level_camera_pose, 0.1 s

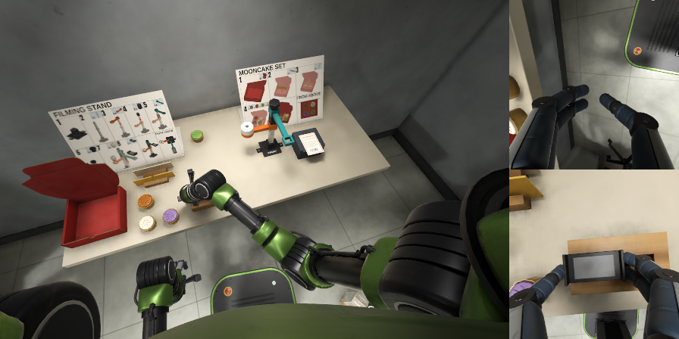R -224 793 352, -10 93 35, 96 -1 29, 79, tips 0 -48 145, 12 47 147, -12 47 146. L -254 844 73, -8 92 38, 19 38 -90, 15, tips 0 17 145, 12 -16 147, -12 -15 146. Camera 1672, 0 86 51, 100 0 0
R444698338490593535596499529079t500500500i500500500m500500500 L437711268492592538519538410015t500500500i500500500m500500500

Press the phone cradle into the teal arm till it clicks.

R444697338490593535596499529063t500537492i500472496m500470496 L436711268492592538519538410015
